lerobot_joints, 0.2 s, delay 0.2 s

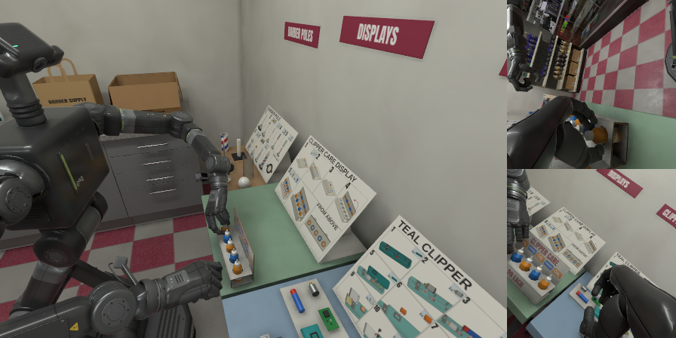R joints 3 90 -22 122 49 -10 32, 438 -308 171, 41 22 -88, 78 42 47, 9, tips 18 30 107, 18 64 107, 6 44 74, -10 40 66, -21 39 60. L joints 72 31 -89 91 102 -44 -80, 460 -7 67, 38 -22 -90, 48 88 -1, 34, tips 15 -23 124, 24 -71 125, 6 -71 126, -10 -40 63, -22 -40 58. Torso joints 352. Base. Camera 504 -678 729, 8 84 -54, 100 -9 0
{"right_j1.pos": 3.2, "right_j2.pos": 89.8, "right_j3.pos": -22.5, "right_j4.pos": 122.0, "right_j5.pos": 48.7, "right_j6.pos": -9.9, "right_j7.pos": 32.2, "right_grip.pos": 10, "right_thumb_x.pos": 17.7, "right_thumb_y.pos": 29.8, "right_thumb_z.pos": 106.6, "right_index_x.pos": 17.7, "right_index_y.pos": 64.2, "right_index_z.pos": 107.4, "right_middle_x.pos": 6.2, "right_middle_y.pos": 43.7, "right_middle_z.pos": 73.8, "right_ring_x.pos": -9.6, "right_ring_y.pos": 40.5, "right_ring_z.pos": 66.2, "right_little_x.pos": -21.0, "right_little_y.pos": 38.7, "right_little_z.pos": 60.0, "left_j1.pos": 71.7, "left_j2.pos": 30.8, "left_j3.pos": -89.3, "left_j4.pos": 91.1, "left_j5.pos": 101.7, "left_j6.pos": -44.1, "left_j7.pos": -79.9, "left_grip.pos": 35, "left_thumb_x.pos": 15.1, "left_thumb_y.pos": -22.6, "left_thumb_z.pos": 124.3, "left_index_x.pos": 24.3, "left_index_y.pos": -71.2, "left_index_z.pos": 125.1, "left_middle_x.pos": 6.1, "left_middle_y.pos": -71.0, "left_middle_z.pos": 125.5, "left_ring_x.pos": -10.1, "left_ring_y.pos": -40.1, "left_ring_z.pos": 62.9, "left_little_x.pos": -21.8, "left_little_y.pos": -40.0, "left_little_z.pos": 57.6, "t1.pos": 352.0, "forward.pos": 0.0, "left.pos": 0.0, "turn_left.pos": 0.0}

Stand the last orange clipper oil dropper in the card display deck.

{"right_j1.pos": 3.1, "right_j2.pos": 89.7, "right_j3.pos": -22.5, "right_j4.pos": 122.0, "right_j5.pos": 48.6, "right_j6.pos": -9.9, "right_j7.pos": 32.2, "right_grip.pos": 9, "right_thumb_x.pos": 17.8, "right_thumb_y.pos": 30.3, "right_thumb_z.pos": 106.8, "right_index_x.pos": 17.6, "right_index_y.pos": 64.0, "right_index_z.pos": 107.4, "right_middle_x.pos": 6.1, "right_middle_y.pos": 43.8, "right_middle_z.pos": 74.1, "right_ring_x.pos": -9.6, "right_ring_y.pos": 40.5, "right_ring_z.pos": 66.2, "right_little_x.pos": -20.8, "right_little_y.pos": 38.6, "right_little_z.pos": 60.0, "left_j1.pos": 78.2, "left_j2.pos": 33.4, "left_j3.pos": -88.2, "left_j4.pos": 96.6, "left_j5.pos": 103.7, "left_j6.pos": -47.5, "left_j7.pos": -74.4, "left_grip.pos": 35, "left_thumb_x.pos": 15.3, "left_thumb_y.pos": -22.5, "left_thumb_z.pos": 124.3, "left_index_x.pos": 24.3, "left_index_y.pos": -71.3, "left_index_z.pos": 125.1, "left_middle_x.pos": 6.1, "left_middle_y.pos": -71.1, "left_middle_z.pos": 125.5, "left_ring_x.pos": -10.1, "left_ring_y.pos": -40.0, "left_ring_z.pos": 66.1, "left_little_x.pos": -20.7, "left_little_y.pos": -38.8, "left_little_z.pos": 59.8, "t1.pos": 352.7, "forward.pos": -0.1, "left.pos": 0.0, "turn_left.pos": 0.0}
